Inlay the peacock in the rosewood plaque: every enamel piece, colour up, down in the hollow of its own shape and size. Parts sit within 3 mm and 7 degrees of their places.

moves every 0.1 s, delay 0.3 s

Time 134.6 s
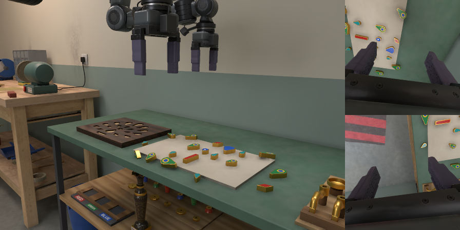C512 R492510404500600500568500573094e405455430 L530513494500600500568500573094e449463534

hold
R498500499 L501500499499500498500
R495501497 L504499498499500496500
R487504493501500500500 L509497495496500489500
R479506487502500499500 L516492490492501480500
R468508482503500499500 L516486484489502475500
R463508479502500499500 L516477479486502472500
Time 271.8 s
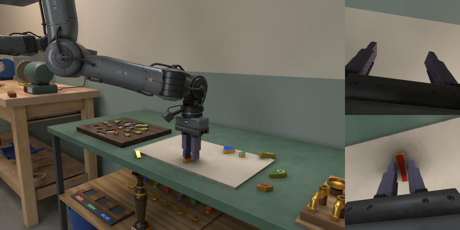C512 R516577443500600500430500572024e432502430 L399497593569517570429496571094e307488482

R500500500500500500476
hold
hold
hold
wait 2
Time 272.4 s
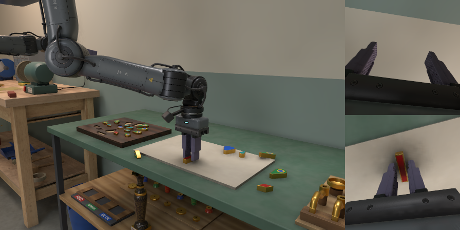C512 R516577443500600500430500572024e432502430 L399497593569517570429496571094e307488482

R500499500
R500494500
R500487501
R498483504500498500500
R493482510500495500500
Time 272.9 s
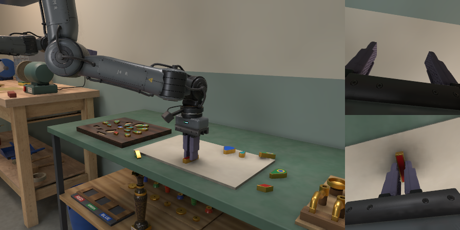C512 R515577443500600500430500572013e432502430 L399497593569517570429496571094e307488482

R485485523500489500500
R476489536500482500500
R468494543500478500500
R464499544500476501500
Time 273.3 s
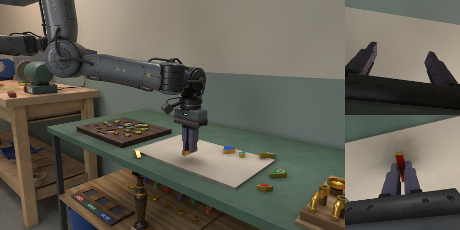C512 R514571445500600500428500569013e429503435 L399497593569517570429496571094e307488482

R461501543500475501500
R460500543500475500500
R457500541500476500500
R455501538501476501500
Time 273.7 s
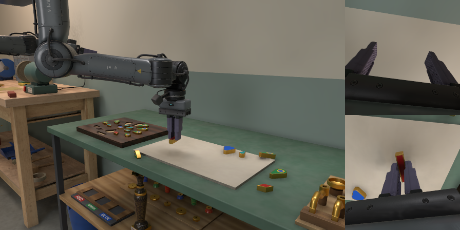C512 R501568463500600500410500543013e421503436 L399497593569517570429496571094e307488482

R454501536501475501500
R452500534500475500500
R451500531500475500500
R449500529500475501500
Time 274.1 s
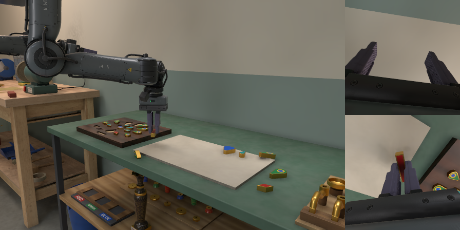C512 R482568482500600500400500506013e415502431 L399497593569517570429496571094e307488482

R448501527500476501500
R447502525500476500500
R450503520500477500500
R454504516500479501500
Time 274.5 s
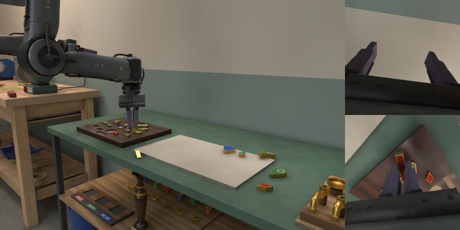C512 R460568496500600500406500467013e416502426 L399497593569517570429496571094e307488482

R463504513501483501500
R473503509500488501500
R485503504500493500500
R493502502500497500500
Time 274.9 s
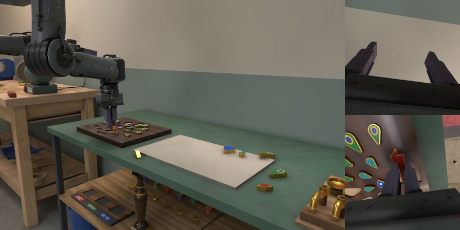C512 R438569506501600499423500436013e423502424 L399497593569517570429496571094e307488482

hold
R499500500
hold
hold
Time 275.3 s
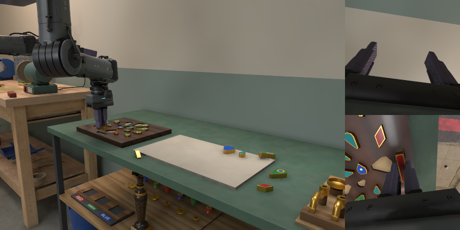C512 R430570509501600500432500427013e426502425 L399497593569517570429496571094e307488482

R501502500
R501505500501500500500
R501507500
R501508500
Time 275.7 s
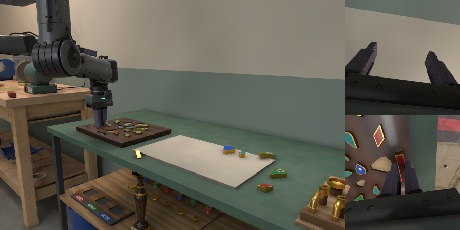C512 R429570509500600500431500427013e426502425 L399497593569517570429496571094e307488482

R500508500
R500507500
R500506500
R500505500
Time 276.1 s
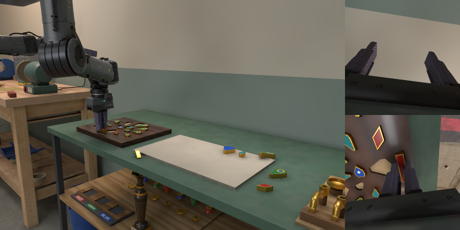C512 R430573509500600500431500427013e431502425 L399497593569517570429496571094e307488482

hold
hold
R500501500500500500510
hold
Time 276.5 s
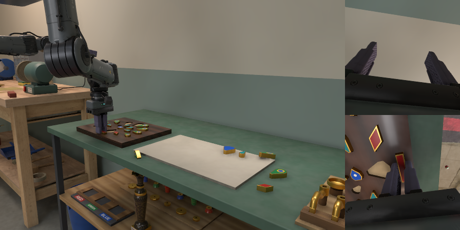C512 R429576509500600500431500427013e434501425 L399497593569517570429496571094e307488482

hold
hold
hold
hold
R500498500
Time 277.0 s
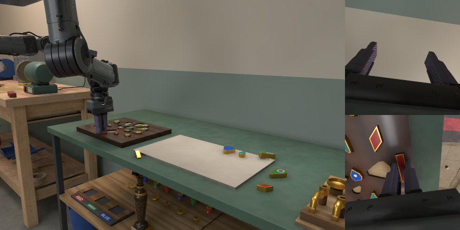C512 R430576509500600500431500427020e433501425 L399497593569517570429496571094e307488482

R500494501
R500489500
R503486497
R509485492500501500500
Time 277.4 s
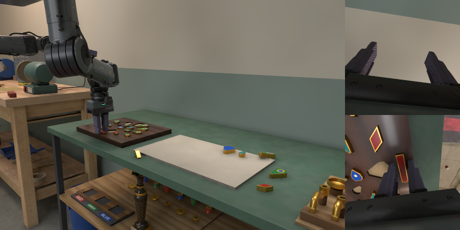C512 R430576509500600500431500427023e433501425 L399497593569517570429496571094e307488482

R520487482500504500500
R531491472500506500500
R537495464499507500500
R539498460499508500500
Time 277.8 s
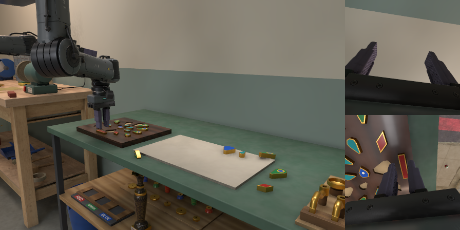C512 R433569506500600501430501428023e426502424 L399497593569517570429496571094e307488482

R538500459500509500500e487495487
R538501457500509499500e489496490
R538500456500508499500e484496494
R534501455500508500500e480497500
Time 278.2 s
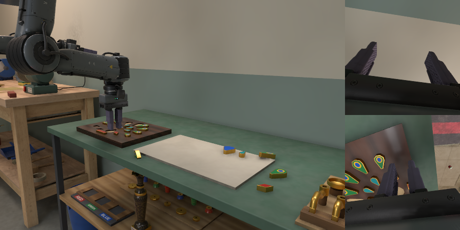C512 R449568489499600500422500437023e416500417 L399497593569517570429496571094e307488482

R529502457499508500500e482497503
R527503459499507500500e487499505
R521503467500506499500e495499502
R515502476500504499500e500500498
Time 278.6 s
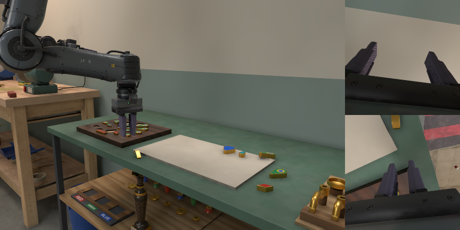C512 R464568469500600501415500447023e408498415 L399497593569517570429496571094e307488482

R508501486499502500500e502500498
R504501494e503499497
Re502500497
hold
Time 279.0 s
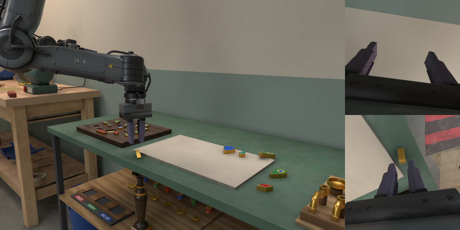C512 R472569456500600500411500454023e405498416 L399497593569517570429496571094e307488482

hold
hold
hold
R501505500500501500500
R501510500
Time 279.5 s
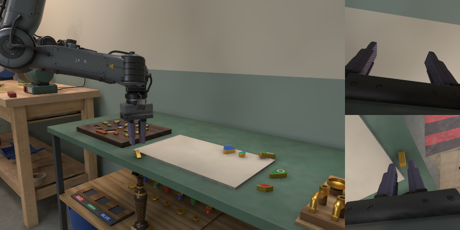C512 R473569455500600500411500454023e406498416 L399497593569517570429496571094e307488482

R500513499500501499500
R500514500
R500512499
R500508500
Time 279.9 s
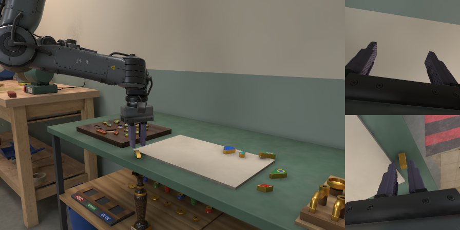C512 R473572455500600500411500455023e408497412 L399497593569517570429496571094e307488482

hold
hold
hold
R500500500500500500477
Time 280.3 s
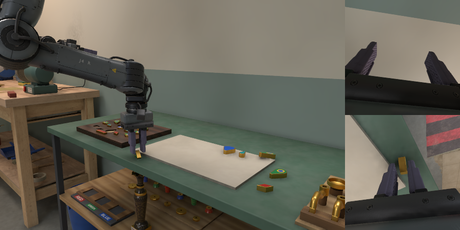C512 R473577455501600500410501456023e412495404 L399497593569517570429496571094e307488482

hold
hold
hold
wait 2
R500499500
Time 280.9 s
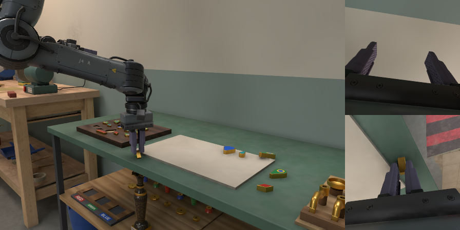C512 R473577455501600500410501456014e412495404 L399497593569517570429496571094e307488482

R500494501
R500488501
R502484501500496499500
R504483502499490497500
R509485506496479493500
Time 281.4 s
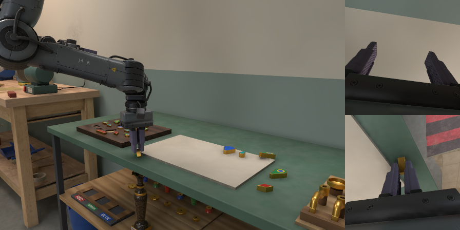C512 R473575455501600500410501456013e411495405 L399497593569517570429496571094e307488482

R512489509494469489500e543481453
R512494510493465488500e561473451
R511498510492464489500e567471464
R511499510490464489500e567472479
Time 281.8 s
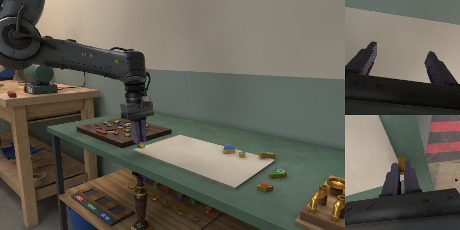C512 R476568457509600497424505435013e413494403 L399497593569517570429496571094e307488482

R511499510488465490500
R511499510486467491500
R512499509485468491500
R510499509483469491500
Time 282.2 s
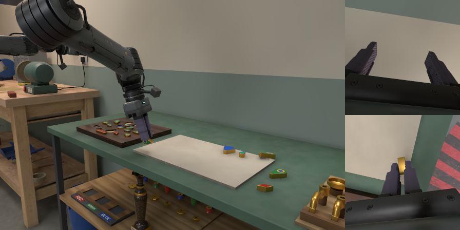C512 R480567462529595493470502405013e441483386 L399497593569517570429496571094e307488482

R510499508481468491500
R511500510477466491500
R514500511471464491500
R513501514468464491500
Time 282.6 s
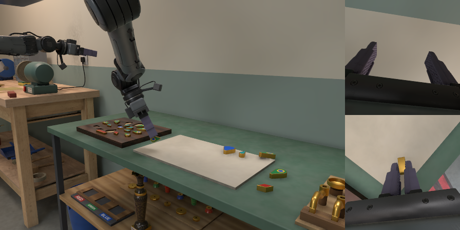C512 R486566466547587488518478404013e470474394 L399497593569517570429496571094e307488482

R512503513468467491500
R511504511471473493500
R508504508477481495500
R505504505485488496500
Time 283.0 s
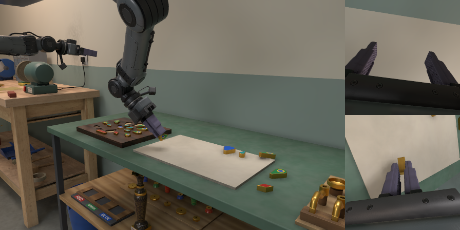C512 R492567471566573483555437445013e483472412 L399497593569517570429496571094e307488482

R502504503492493498500
R501504502496497500500
R500505500499500500500
R499507500
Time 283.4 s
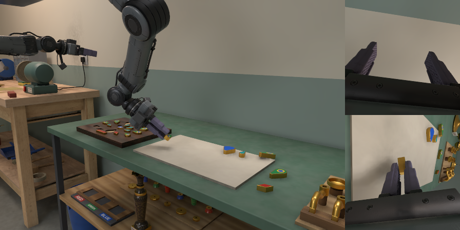C512 R496569474576562481560422483013e484476425 L399497593569517570429496571094e307488482

R500509500
R500509500
R500507500
R500506500
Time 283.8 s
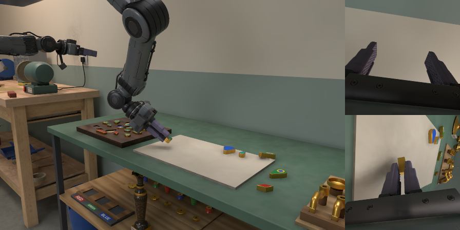C512 R496571474576562481560421485013e484477428 L399497593569517570429496571094e307488482

R500505500
R500503500
R500502500
hold
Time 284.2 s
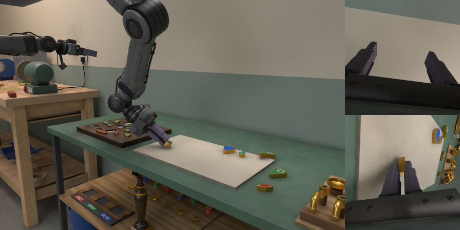C512 R496575474576562481560421485013e483478430 L399497593569517570429496571094e307488482

hold
hold
R500499500500500500510
R500500500500500500506
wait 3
